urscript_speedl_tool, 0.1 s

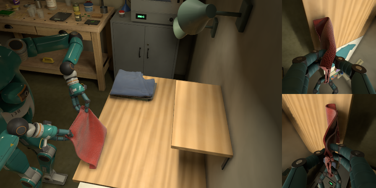R -311 793 593, 58 72 39, -81 56 16, 2, tips 0 -9 143, 12 9 145, -12 11 146. L -273 794 756, 39 73 -56, 82 -55 -16, 4, tips 0 10 144, 12 -12 146, -12 -10 146. Base. Camera 1783, 2 66 75, 100 -3 0

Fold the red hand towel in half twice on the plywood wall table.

speedl(in_tool([-0.046, -0.042, -0.086, -0.28, 0.04, 0.15]), a=5) # right
rq_move(255) # right
set_thumb([0.000, 0.000, 0.000]) # right
set_index([0.000, 0.000, 0.000]) # right
set_middle([0.000, 0.000, 0.000]) # right
speedl(in_tool([-0.049, 0.040, -0.076, 0.25, 0.02, -0.12]), a=5) # left
rq_move(255) # left
set_thumb([0.000, 0.000, 0.000]) # left
set_index([0.000, 0.000, 0.000]) # left
set_middle([0.000, 0.000, 0.000]) # left
set_base([0.000, 0.000, 0.00])
